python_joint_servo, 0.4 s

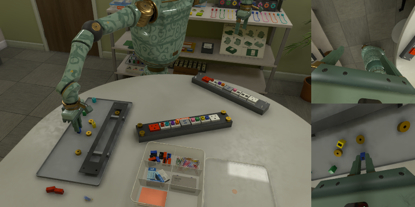R joints 69 96 -107 48 -70 70 -105, 190 -786 35, -1 1 -100, 45 -90 -1, 14. L joints 106 65 -83 120 139 -122 97, 434 293 234, 0 0 -100, 0 -100 0, 110. Torso joints 254. Base. Camera 940 -1182 763, -50 62 -61, 78 63 1
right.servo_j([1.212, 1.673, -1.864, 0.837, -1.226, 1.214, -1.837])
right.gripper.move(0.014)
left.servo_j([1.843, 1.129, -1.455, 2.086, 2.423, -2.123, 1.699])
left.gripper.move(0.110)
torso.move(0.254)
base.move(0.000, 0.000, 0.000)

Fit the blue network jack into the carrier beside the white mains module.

right.servo_j([1.198, 1.774, -1.655, 0.930, -1.451, 1.363, -1.807])
right.gripper.move(0.007)
